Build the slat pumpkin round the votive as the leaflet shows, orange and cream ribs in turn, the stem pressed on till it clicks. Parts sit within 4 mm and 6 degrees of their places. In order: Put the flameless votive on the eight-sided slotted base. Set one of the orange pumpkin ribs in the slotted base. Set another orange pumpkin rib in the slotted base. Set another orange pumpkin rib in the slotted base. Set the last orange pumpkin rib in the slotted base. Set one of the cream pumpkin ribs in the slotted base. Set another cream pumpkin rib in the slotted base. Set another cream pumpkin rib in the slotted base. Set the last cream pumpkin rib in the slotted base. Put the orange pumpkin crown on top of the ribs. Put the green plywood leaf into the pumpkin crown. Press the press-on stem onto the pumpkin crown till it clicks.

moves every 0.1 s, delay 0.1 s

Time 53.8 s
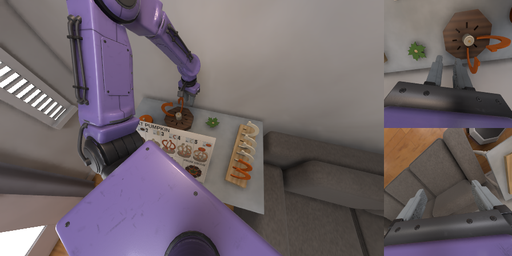C560 R638565183500600500423500564094e564507223 L495637364500600500419500558025e461518323 E540560

L546499443499529500500e519493486
L546499443499529500500e520495486
L546499444499529500500
L546500444499529499500
L547500444499528499500
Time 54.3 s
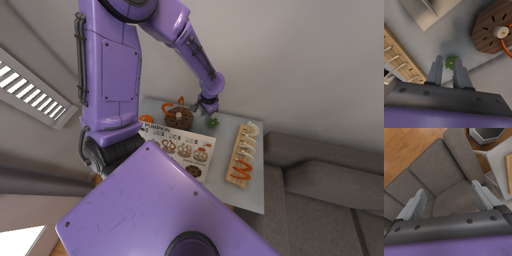C560 R638565183500600500423500564094e565507223 L516636339499600501452499588025e471515315 E540560

L546501443499528499500
L546501443499528500500
L546502443499529500500
L547503444499529499500
L546504445499528499500
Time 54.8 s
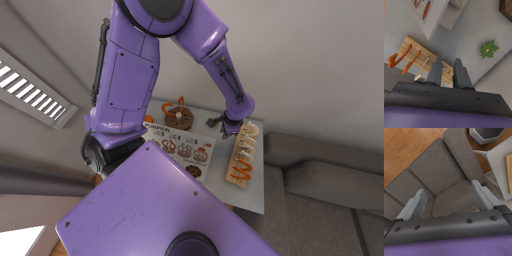C560 R638565183500600500423500564094e565507223 L536637314499600500494499600025e484516308 E540560

L544505447499527499500
L539507453500524499500
L533511460500520499500
L525513470499515499500
L518514479499510499500
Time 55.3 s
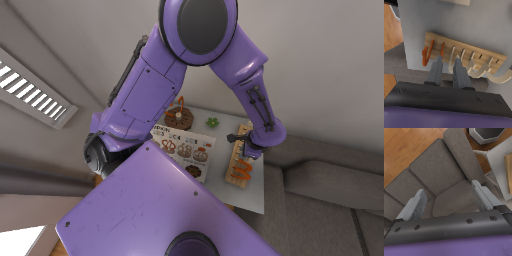C560 R638565183500600500423500564094e564507223 L554640294499600501531499595025e498522301 E540560

L511511488499506499500
L505507495
hold
hold
L499501500
